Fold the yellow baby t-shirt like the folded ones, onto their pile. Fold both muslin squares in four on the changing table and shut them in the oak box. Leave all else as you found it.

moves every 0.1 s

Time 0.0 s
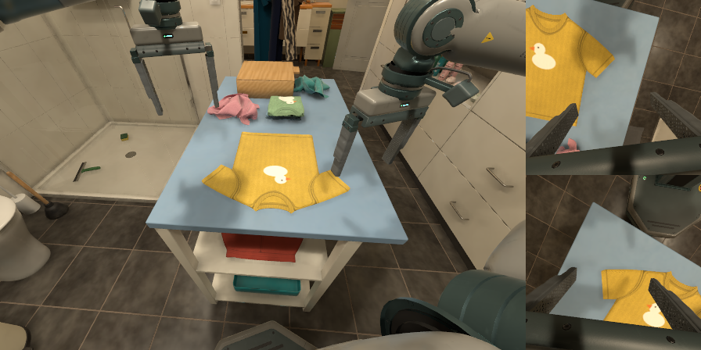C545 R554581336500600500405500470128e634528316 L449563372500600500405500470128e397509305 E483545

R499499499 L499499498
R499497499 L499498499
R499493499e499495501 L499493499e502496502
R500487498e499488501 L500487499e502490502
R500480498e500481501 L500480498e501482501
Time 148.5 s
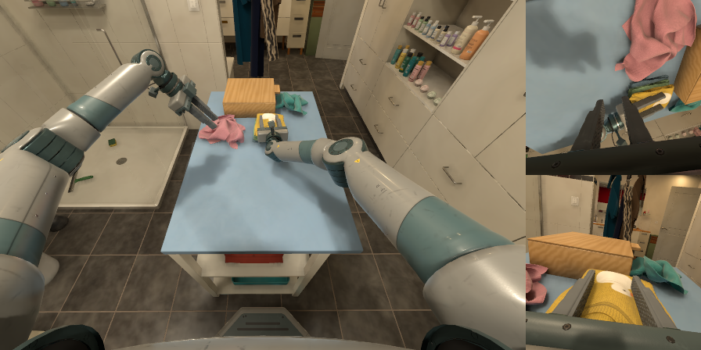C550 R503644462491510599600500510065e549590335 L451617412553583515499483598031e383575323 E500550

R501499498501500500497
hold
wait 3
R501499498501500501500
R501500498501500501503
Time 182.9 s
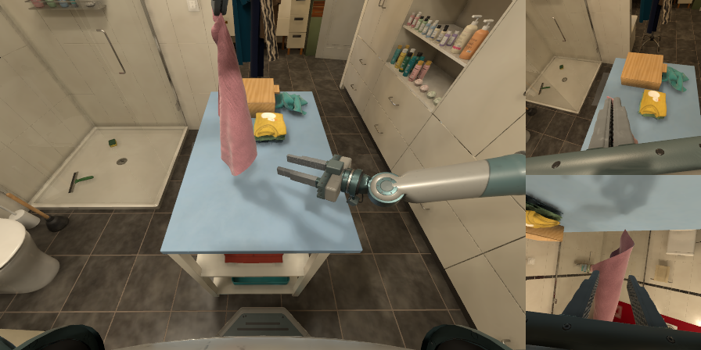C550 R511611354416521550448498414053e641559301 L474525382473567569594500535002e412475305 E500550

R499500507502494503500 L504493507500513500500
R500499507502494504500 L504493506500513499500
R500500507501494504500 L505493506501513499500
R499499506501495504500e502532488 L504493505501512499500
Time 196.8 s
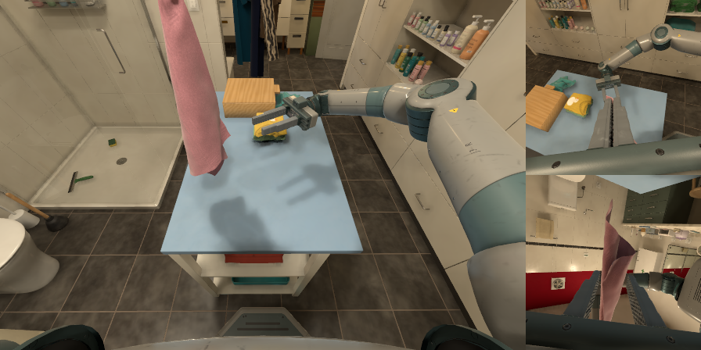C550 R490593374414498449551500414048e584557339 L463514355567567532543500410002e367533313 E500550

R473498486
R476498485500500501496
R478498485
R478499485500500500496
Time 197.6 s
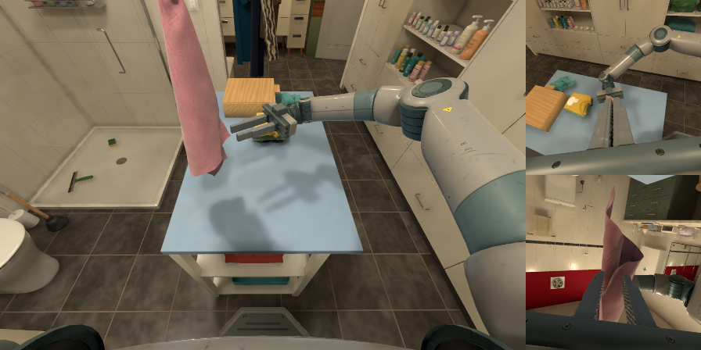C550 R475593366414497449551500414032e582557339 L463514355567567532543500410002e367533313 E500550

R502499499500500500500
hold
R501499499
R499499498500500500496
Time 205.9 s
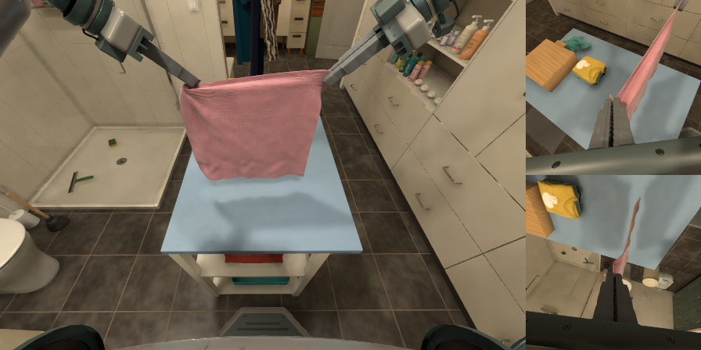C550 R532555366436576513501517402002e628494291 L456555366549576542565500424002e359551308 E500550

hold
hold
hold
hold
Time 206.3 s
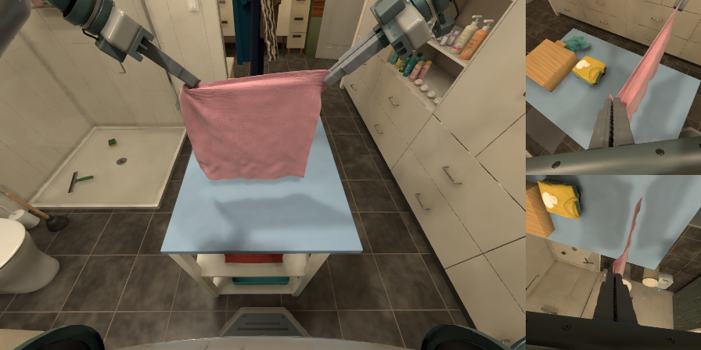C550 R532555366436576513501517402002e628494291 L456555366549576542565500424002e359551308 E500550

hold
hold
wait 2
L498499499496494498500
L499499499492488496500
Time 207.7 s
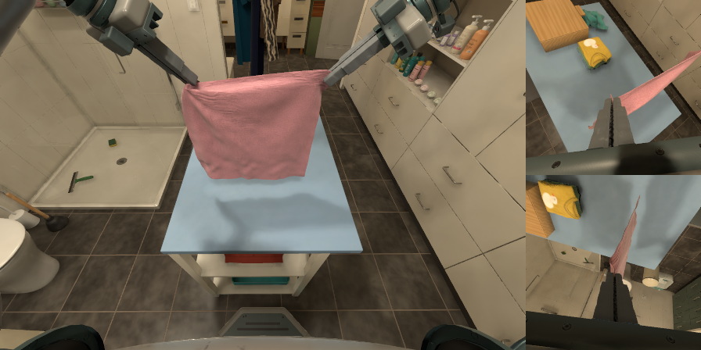C550 R532555366436576513501517402002e628494291 L456555366546581537587468462002e362548311 E500550

L501498499487482493500
L501498499487482493500
L501498498487482493500
L501499498487482492500
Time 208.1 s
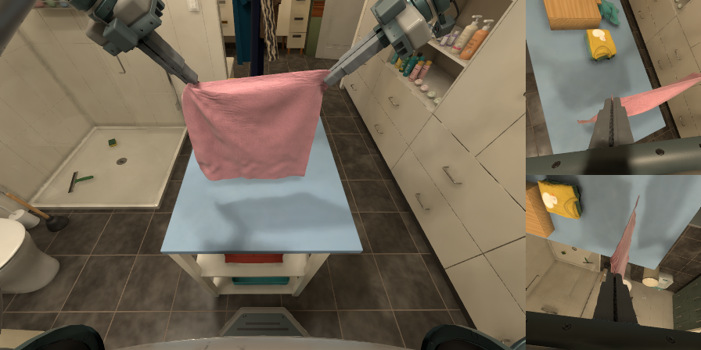C550 R532555366436576513501517402002e628494291 L457555366545582535589458484002e363547312 E500550

L501499498487482492500e503496502
L501499499487481492500
L501499499487482493500
L502499498487482493500
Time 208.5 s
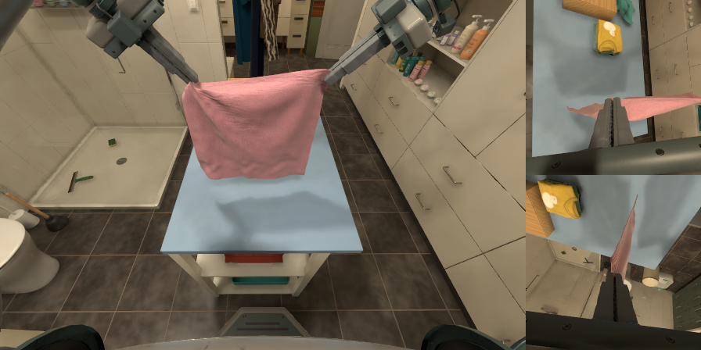C550 R532555366436576513501517402002e628494291 L457555366546583531585449513002e363545312 E500550

L500499498487482494500
L498499498487481494500
L497499499487481495500
L497499499487482495500
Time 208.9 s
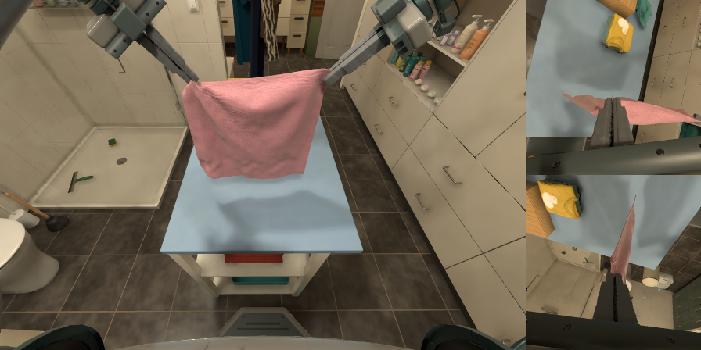C550 R532555366436576512501517402002e628494291 L457555365545584528577447536002e364544313 E500550

L497499499487482495500
L497499499488482495500
L497499498488481495500
L497499498488481495500
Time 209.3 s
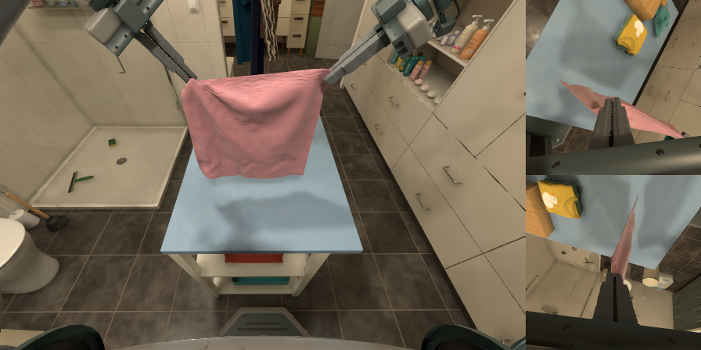C550 R532555366436576512501517402002e628494291 L456555366545586525561450561002e364543313 E500550

L496499498487481495500
L496499499487482495500
L496499499487482495500e499497499
L497499499488482495500e499497499
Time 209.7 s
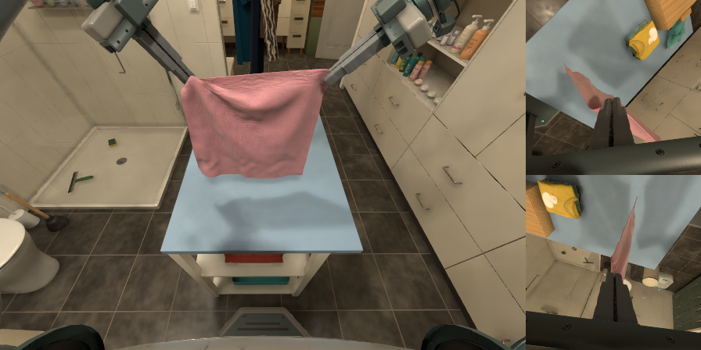C550 R532555366436576513501517402002e628494291 L455555366545587522543458580002e364543313 E500550

L497499498488481495500
L497499498488481495500
L497499498487481495500
L497499499487482495500
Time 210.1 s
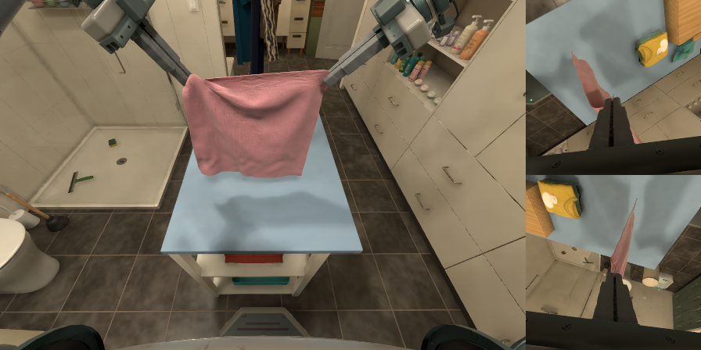C550 R532555366436576512501517402002e628494291 L454555365546587520524467591002e364542312 E500550

L497499499487482496500
L497499499488483496500
L498499499492488497500
L498499499
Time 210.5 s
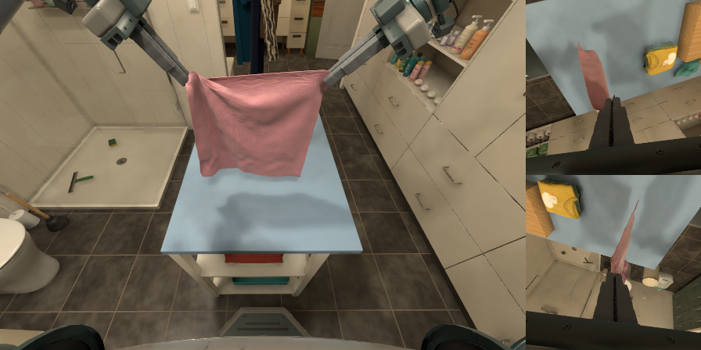C550 R532555366436576512501517402002e628494291 L453555365547587516501481598002e364542312 E500550

L498499498499498500500
hold
hold
hold
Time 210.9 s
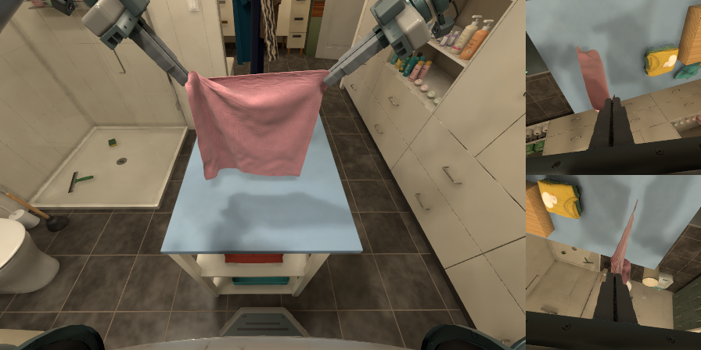C550 R532555366436576512501517402002e628494291 L453555365547587516499483598002e363542312 E500550

hold
hold
L499499499
hold
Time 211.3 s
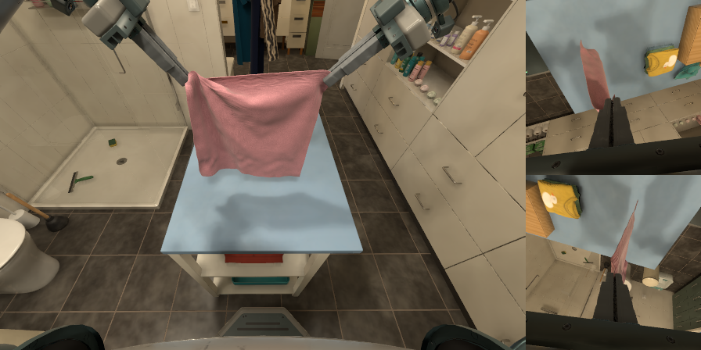C550 R532555366436576512501517402002e628494291 L453555365547587516499483598002e363542312 E500550

hold
hold
hold
hold
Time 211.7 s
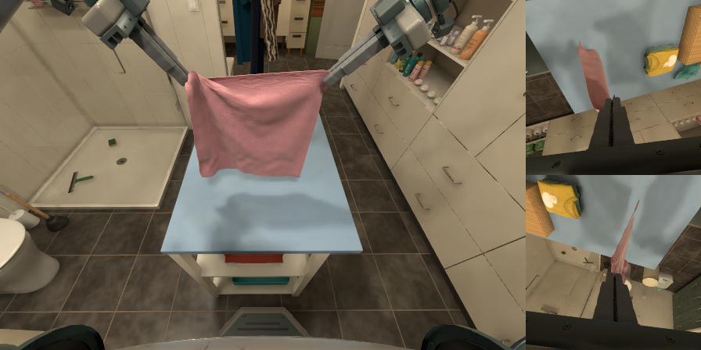C550 R532555366436576512501517402002e628494291 L453555365547587516499483598002e363542312 E500550

hold
hold
hold
hold
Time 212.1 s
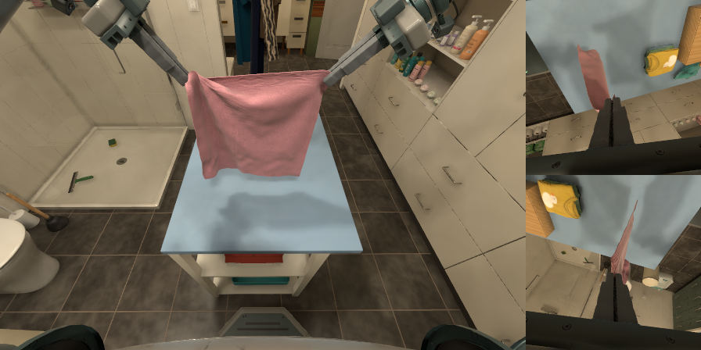C550 R532555366436576512501517402002e628494291 L453555365547587516499483598002e363542312 E500550

hold
hold
hold
hold
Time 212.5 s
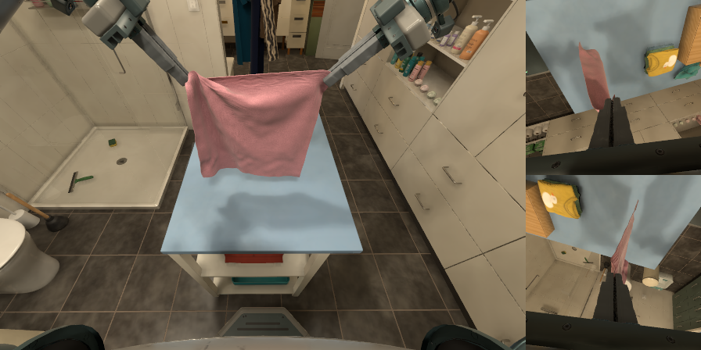C550 R532555366436576512501517402002e628494291 L453555365547587516499483598002e363542312 E500550

hold
hold
hold
R501501490499501499500e503503499 L499502491499500503500
R501503482498501498500e507506497 L499504482498499506500
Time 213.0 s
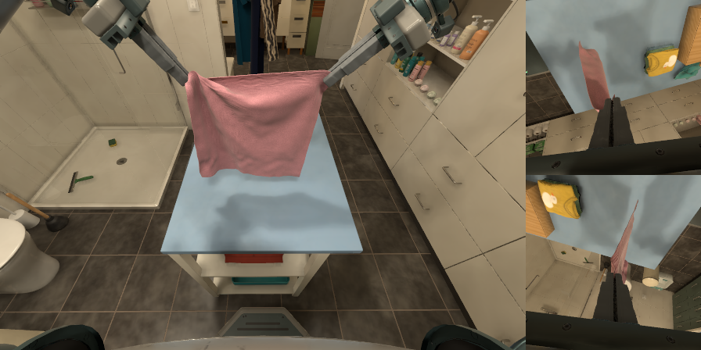C550 R532555366436576512501517401002e629494291 L453555365547587516499483598002e363541312 E500550

R501505475498501497500e509509496 L499505475497499508500
R502505473498500496500e510510497 L500505473498500509500
R502506472497500496500e509511498 L500505473497500509500
R502506473497500496500e509510498 L500506473497500509500
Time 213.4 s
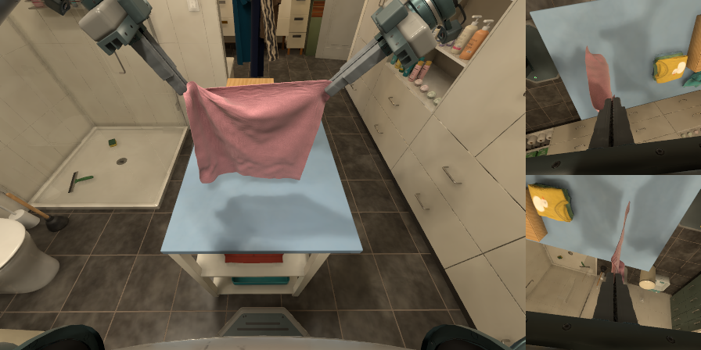C550 R532557358439579511501515401002e632497289 L453557357539591513500486599002e364539312 E500550

R501506474497500496500e506506497 L499506474497500509500
R501506474497500496500 L499506473497500509500
R501506473497500496500 L499506473497500509500
R501506473497500496500 L498505473497500509500e505488502
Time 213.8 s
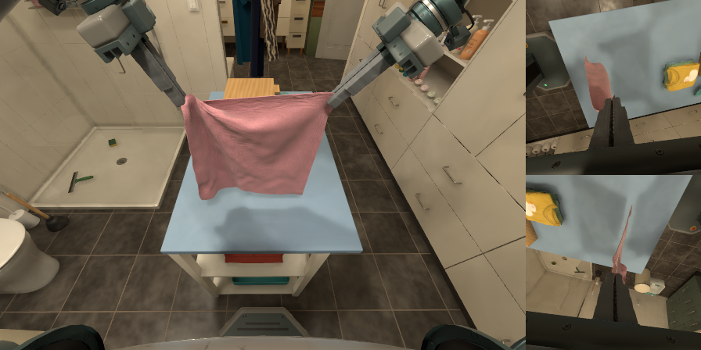C550 R532560349443582508501511401002e634498286 L453559349529595510500489599002e365536312 E500550

R501506473497500496500 L499505473497500509500
R501506473497500496500e502499496 L499505473497500509500
R501506473496500496500e504504498 L499506473497499509500e506485501
R501506473496501496500e504504498 L499506473497499509500e505480499
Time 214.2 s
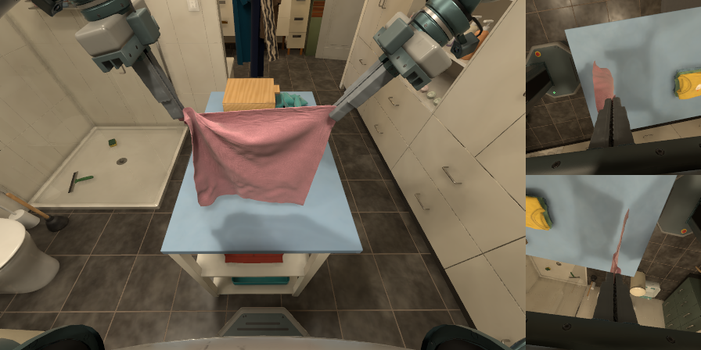C550 R533562341446584506501508400002e635497284 L453561340520598508500492600002e366532313 E500550

R501506473497500496500 L499506473496500509500e506479499
R501506473497500496500 L499505473497500509500e508484502
R501505473497500496500 L499505472497500509500e509488504
R501506473497500496500 L499505473497500509500e510484503
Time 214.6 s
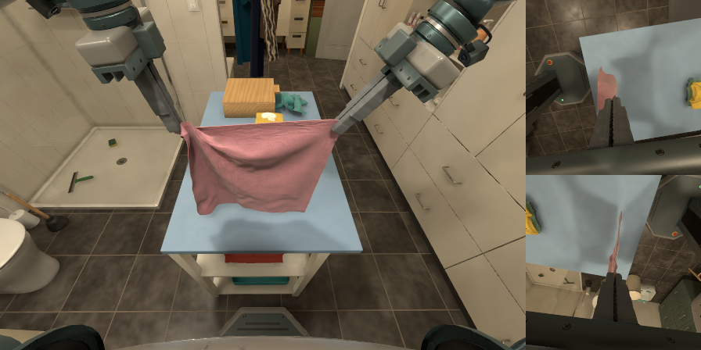C550 R533564332450587503501504400002e636496282 L453563332510599504499496600002e368525313 E500550

R501506473497500496500 L499505473496500509500e509478500
R501506474497500496500 L499504475497500508500e510479500
R501503481 L499503481498500506500e506487500
hold
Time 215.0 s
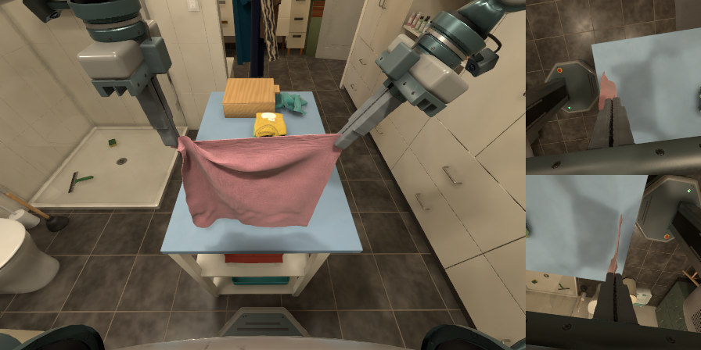C550 R533566324454589500501501400002e636495280 L453565324501600501499499600002e371519313 E500550

R500500496
hold
hold
L499499498
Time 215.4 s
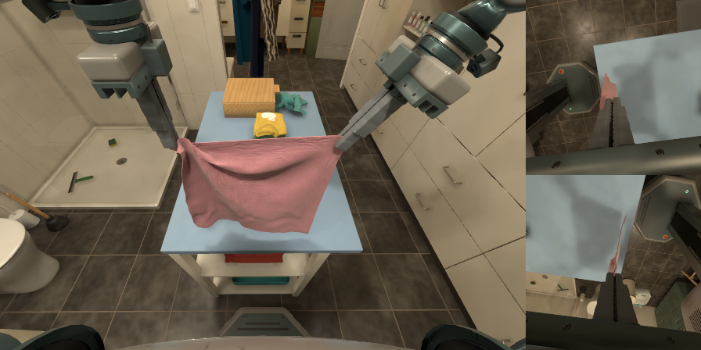C550 R533566324454589500501500400002e636494280 L453565323500600500499500600002e371518313 E500550

hold
hold
hold
hold
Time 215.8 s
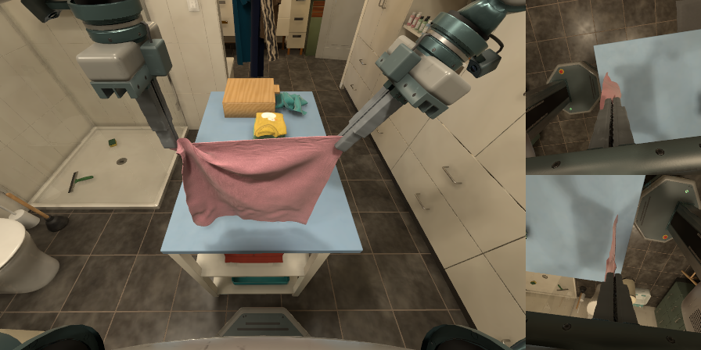C550 R533566324454589500501500400002e636494280 L453565323500600501499499600002e371518313 E500550

hold
hold
hold
hold
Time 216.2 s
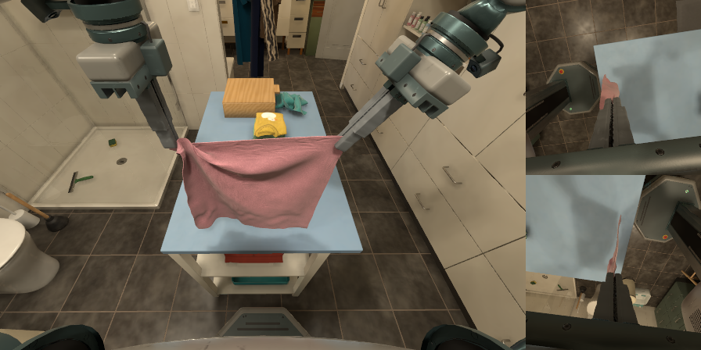C550 R533566324454589500501500400002e636494280 L453565323500600500499500600002e371518313 E500550

hold
hold
hold
hold
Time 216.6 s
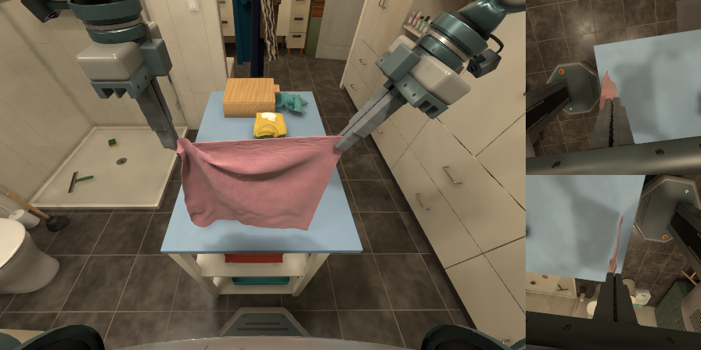C550 R533566324454589500501500400002e636494280 L453565323500600500499500600002e371518313 E500550

hold
hold
hold
hold
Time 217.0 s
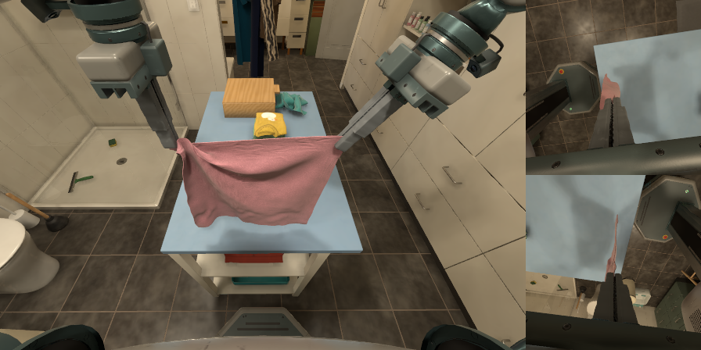C550 R533566324454589500501500400002e636494280 L453565323500600500499500600002e371518313 E500550

hold
R500503505 L499504505
R500508512 L499509511
R500512517 L499513517
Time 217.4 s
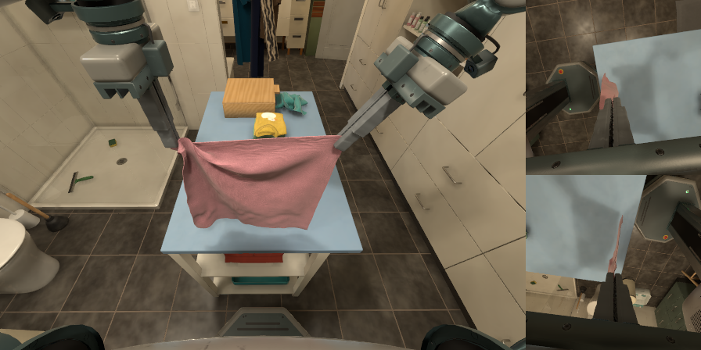C550 R533567325454589500501500400002e635495282 L453566325500600500499500600002e371519314 E500550

R500513520 L499514519
R500513519 L499514519
R500513519 L499514518
R501515518 L499514518
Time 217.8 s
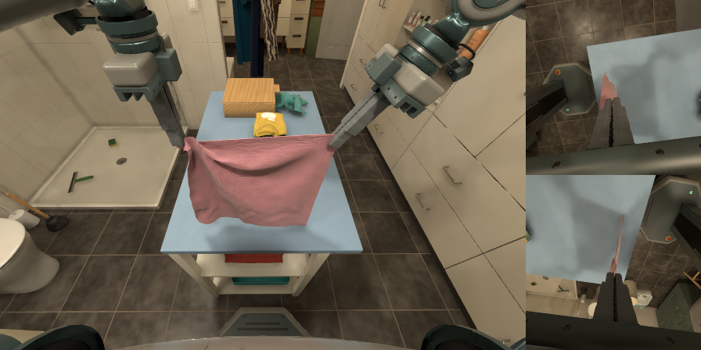C550 R533571331454589499501500400002e633497286 L453570331500600500499500600002e372523315 E500550

R501516519 L500515519
R501517519 L500516520
R500517520 L499518520
R500517520 L499518520
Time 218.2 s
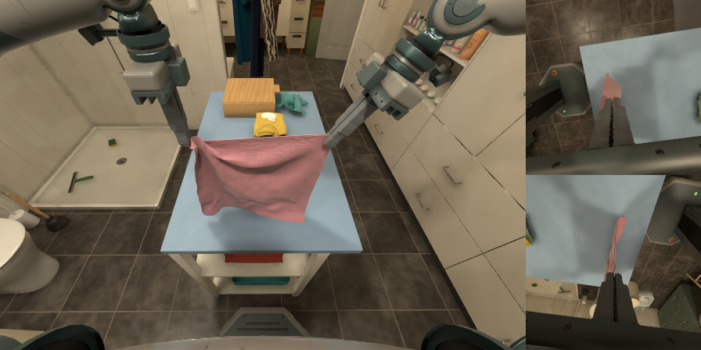C550 R533578339454589499501500400002e632499291 L453576338500600500499500600002e373528317 E500550

R500517520 L499517519
R500517519 L499517519
R500517519 L499517519
R500517520e493513519 L499518520
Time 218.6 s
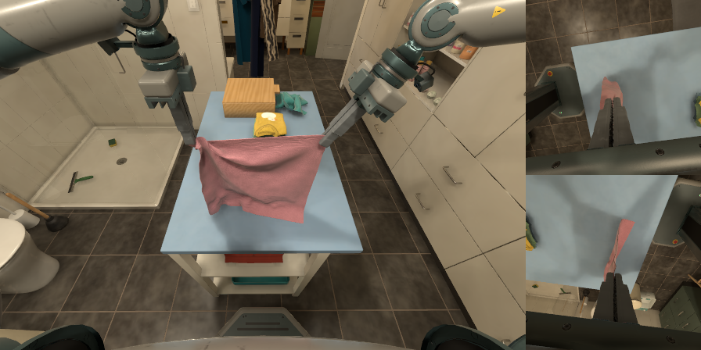C550 R533584346454589499501500400002e630502296 L453582345500600500499500600002e374532319 E500550

R500518521e496519520 L499518521
R501519521e496521520 L500519521
R501520521 L500520521
R501520522 L500521521
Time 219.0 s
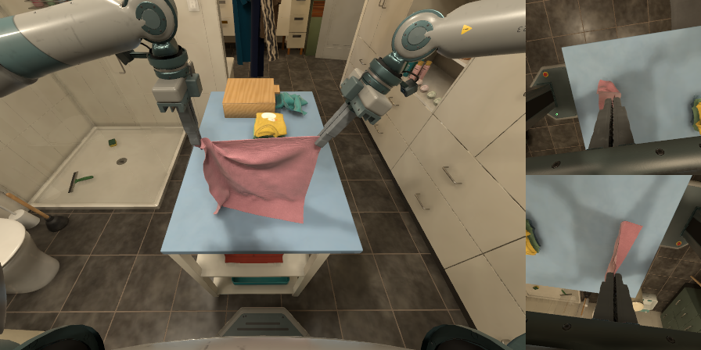C550 R533591353454589499501500400002e628508302 L453589352500600500499500600002e375536321 E500550

R500521522 L499521522
R500521522 L499522522
R500522522 L499522523e508512507
R500521523 L499522523e509510507
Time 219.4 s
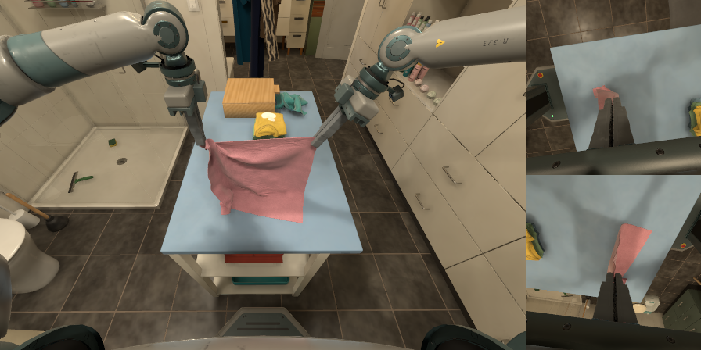C550 R532597360454589499501500400002e625513308 L453596359500600500499500600002e377541323 E500550

R500522523 L500521523
R500522522 L499522522
R500521522 L499522522
R500521522 L499522522
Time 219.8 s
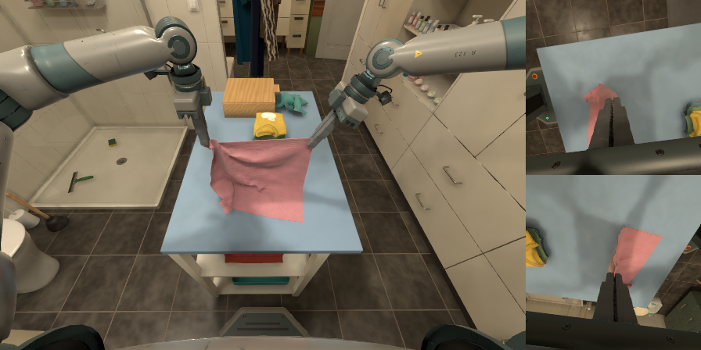C550 R532605369454589499501500400002e622518313 L453604368500600500499500600002e379544325 E500550

R500521522 L499521522
R501521522 L500521522
R501521523 L500521522
R501521522 L500521523
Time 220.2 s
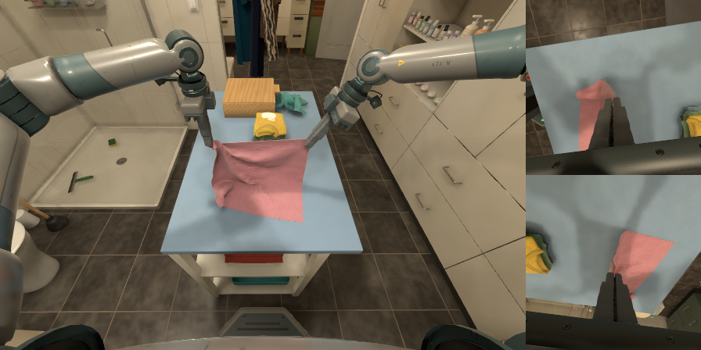C550 R532613376454589499501500400002e619523318 L453611376500600500499500600002e383548327 E500550

R500521522 L499522522
R500521522 L499522523
R500522522 L499522522
R500521522 L500522522
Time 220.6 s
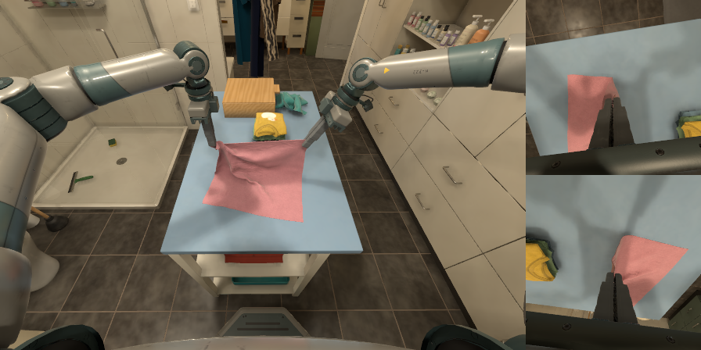C550 R532620384454589499501500400002e614530323 L453619384500600500499500600002e387553329 E500550

R500521523 L499521522
R500521522 L499521522e517508508
R500521522 L499521522e518508508
R500521522 L499521523
